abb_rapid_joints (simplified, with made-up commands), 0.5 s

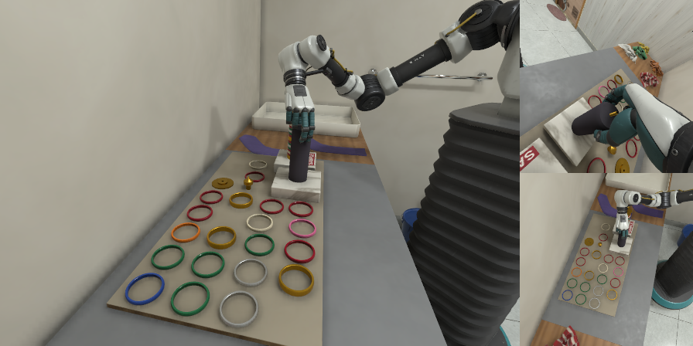R joints 30 41 93 75 -100 -51, 482 -365 194, 1 0 -100, 41 91 0, 50, tips 15 13 124, 24 78 125, 6 78 125, -10 40 63, -21 39 57. Torso joints 392. Base. Camera 982 186 438, -49 -75 -45, -84 54 2
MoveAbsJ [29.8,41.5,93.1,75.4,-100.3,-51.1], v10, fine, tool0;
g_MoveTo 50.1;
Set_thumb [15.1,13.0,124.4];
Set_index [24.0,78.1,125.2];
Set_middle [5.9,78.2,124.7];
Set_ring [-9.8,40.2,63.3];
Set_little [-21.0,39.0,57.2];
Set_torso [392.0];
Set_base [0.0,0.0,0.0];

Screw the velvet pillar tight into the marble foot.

MoveAbsJ [25.8,43.5,98.0,73.2,-93.9,-40.8], v40, fine, tool0;
g_MoveTo 35.1;
Set_thumb [17.1,38.6,119.5];
Set_index [22.2,64.7,123.3];
Set_middle [6.0,66.5,122.7];
Set_ring [-9.7,40.3,58.6];
Set_little [-20.6,39.9,52.6];
